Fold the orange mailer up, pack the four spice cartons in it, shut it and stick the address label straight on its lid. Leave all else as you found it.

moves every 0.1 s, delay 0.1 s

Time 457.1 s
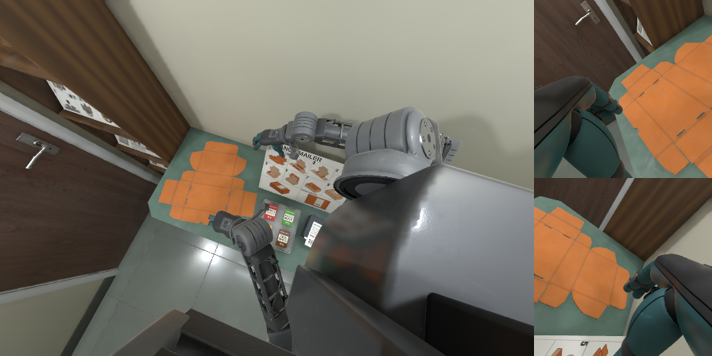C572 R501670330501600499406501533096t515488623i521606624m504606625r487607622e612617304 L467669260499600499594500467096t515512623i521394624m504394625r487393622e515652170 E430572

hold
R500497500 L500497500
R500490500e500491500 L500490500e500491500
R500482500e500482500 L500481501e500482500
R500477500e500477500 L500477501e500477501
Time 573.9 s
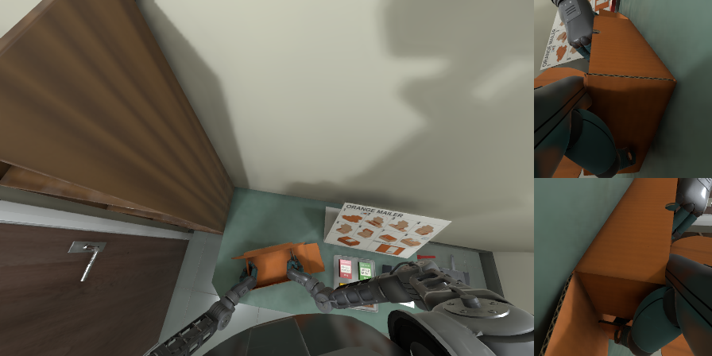C570 R536742235496560580400501494000t510537623i517547624m506545562r489543555e611639226 L481742225495566575403515481004t515464624i521446623m503444624r488442621e416637164 E488569

hold
L499508501509500504500t506460478i499514493m501509496
L500503501t505467483i499510495m501507496r500503499
L501502501t504472488i499508497m501506498r500502499
Lt502476490i498506498m501505498
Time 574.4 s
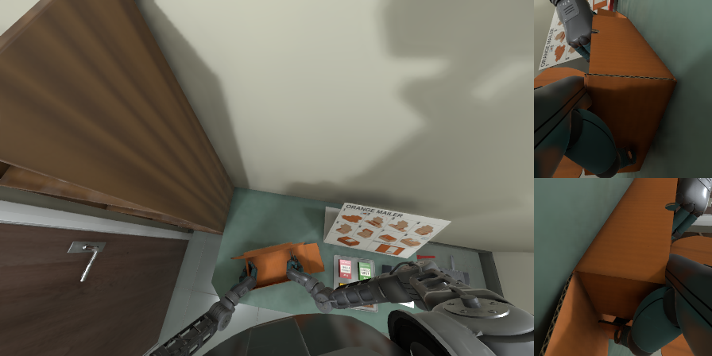C570 R536742235496560580400501494000t510537623i517547624m506545562r489543555e611639226 L481741225493565575403513480004t516464624i522446623m504444624r488442621e416636163 E488569

L501503501508500502500t501478491i499505498m501504498r500502500
R504510501 Lt500480492i499504498m500504498r500501500
Rt508532485i507470481 Lt499482493i500503498
Rt502512496i502489495 L501504500506500502500t499483494i500503499m500503498r500502499
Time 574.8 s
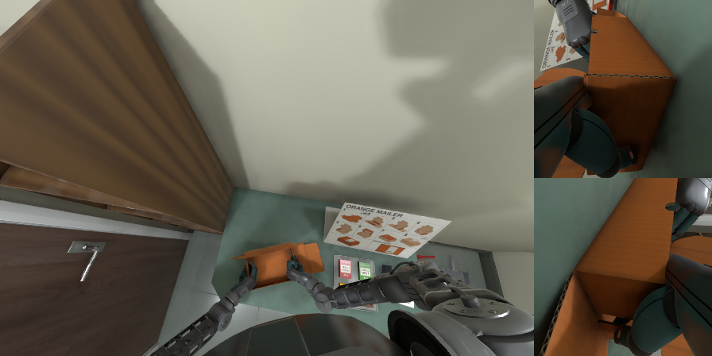C570 R536742235496560580400501494000t510537623i517547624m506545562r489543555e611639226 L481741225493564577403513480005t517464624i521445623m505443625r487441621e417636163 E488569

Rt500499500i500501500m500500501 Lt498484494
Rt500497500i500503500m500500501 Li499503499
Rt500496500i499505500m500500501
Rt503489500i498516500m501498505r500498504 Lt497485495m500503499
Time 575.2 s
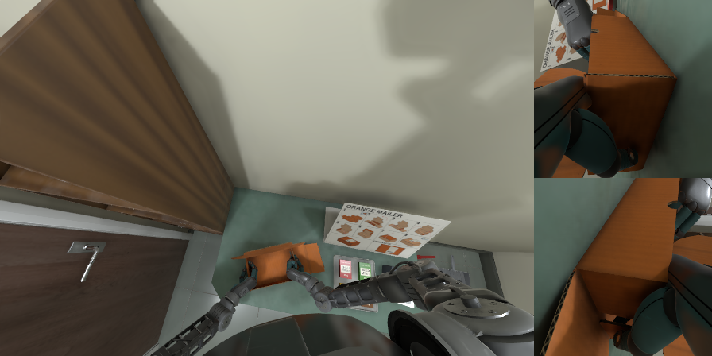C570 R536742236496560580400502494000t510534623i517550624m505546560r489543555e610639226 L481741225493563577403513481006t517464624i521444623m504443624r487441621e417636163 E488569

Rt504491501i498519501m501499509r501497506 Li500502499
Rt504496501i499513501m501498515r501497507
Rt502501501i499503501m501499511r500499506
Rt501502500m501500504r500500504 Li500504499m500504498
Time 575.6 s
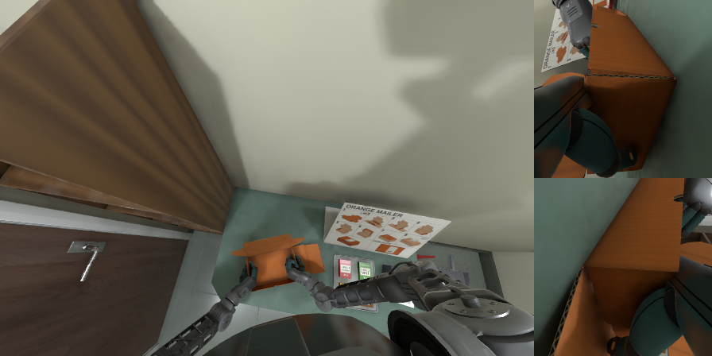C570 R537743235497560580400503494015t514525624i515568625m506543572r490540562e610639226 L481741225493563578403513481006t516464624i521444623m504442625r487440621e417636163 E488569

Rt501502500m500501502
Ri500499500m500500501r500500501
R501499501t501501500r500500501 Li500503499
R501482499 Lt497485495
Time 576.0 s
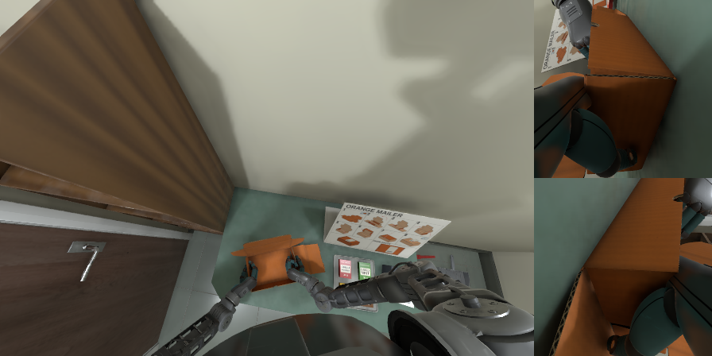C570 R537743235497560580400503494012t515527624i515567626m506543574r490540565e610639226 L481741225493562578403513481006t516464624i521444624m504442625r487440621e417637163 E488569

R502463497e523485506
R503452495
R505451495500499501500
R510454495494498503500
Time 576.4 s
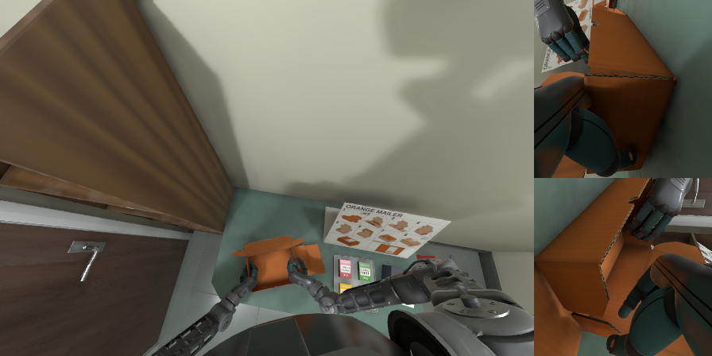C570 R537728233497560580400503494012t515528624i515567626m506543574r490540566e618634228 L481741225493562578403513481006t516464624i521444624m504442625r487440621e417637163 E488569

R516457496488496505500 Lr501503499
R519459498485495506500t500499500
R519463497486495505500
R512477498491497503500
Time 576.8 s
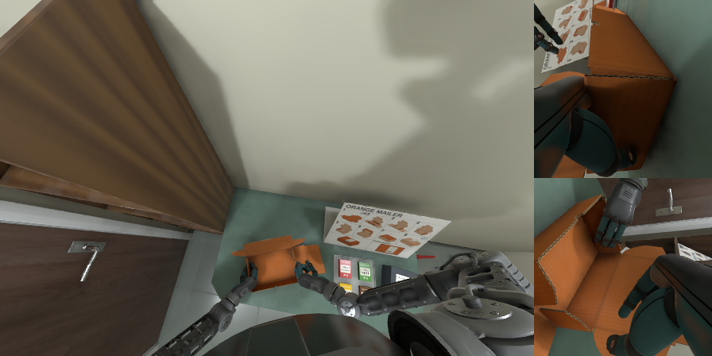C570 R544710231489572568401495489012t515527624i515567626m506543574r490540566e634618233 L481741225493562578403513481006t516463624i521444624m504442625r488440621e417637163 E488569

R505492499
hold
hold
hold
hold
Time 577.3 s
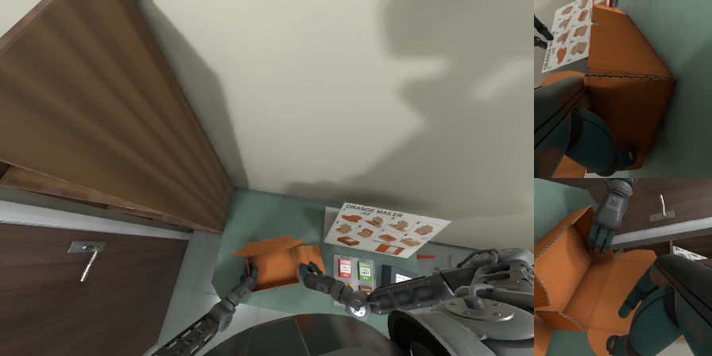C570 R546706231486575564401493487013t515527624i515567626m506543574r490540566e639611234 L481741225493562578403513481006t516463624i521444624m504442625r488440622e417637163 E488569

R500501501
R499501501
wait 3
R501501500
R504504499499499499500
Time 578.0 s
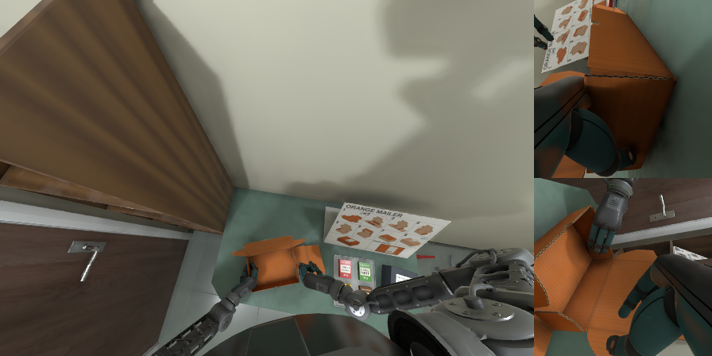C570 R545706231486575564401493487013t515527624i515567626m506543574r490540566e638611234 L481741225493562578403513481006t516463624i521444624m504442625r488440622e417637163 E488569

R509511498497497496500
R514518496495496492500
R520523494492495489500
R525527491490494488500
